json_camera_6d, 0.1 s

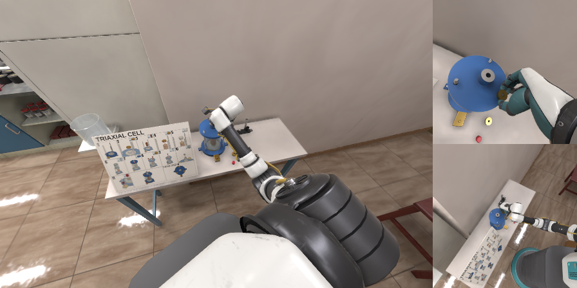R 42 -91 755, 0 64 77, -2 -77 64, 19, tips 13 28 124, 23 63 125, 6 61 124, -10 40 63, -21 39 57. Base. Head -35 50. Camera 714, 0 -64 -77
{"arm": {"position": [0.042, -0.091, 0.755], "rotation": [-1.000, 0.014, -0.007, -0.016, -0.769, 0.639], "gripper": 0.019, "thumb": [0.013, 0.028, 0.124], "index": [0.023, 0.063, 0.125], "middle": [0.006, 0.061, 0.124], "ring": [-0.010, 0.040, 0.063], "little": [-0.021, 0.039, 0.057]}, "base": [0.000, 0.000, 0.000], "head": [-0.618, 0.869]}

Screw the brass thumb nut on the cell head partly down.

{"arm": {"position": [0.041, -0.092, 0.755], "rotation": [-0.869, -0.372, 0.326, 0.494, -0.669, 0.555], "gripper": 0.005, "thumb": [0.014, 0.034, 0.123], "index": [0.023, 0.061, 0.125], "middle": [0.006, 0.059, 0.124], "ring": [-0.010, 0.040, 0.064], "little": [-0.021, 0.039, 0.058]}, "base": [0.000, 0.000, 0.000], "head": [-0.619, 0.869]}
